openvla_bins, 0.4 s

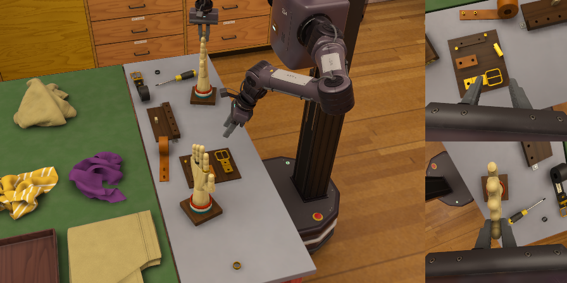R -34 -416 1985, -1 74 67, -100 -6 5, 15. L 51 -44 1767, -44 65 62, 6 -67 74, 46. Camera 1295, 1 -74 -67

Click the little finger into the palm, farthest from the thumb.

129 134 133 128 129 129 0 128 128 128 128 128 128 106
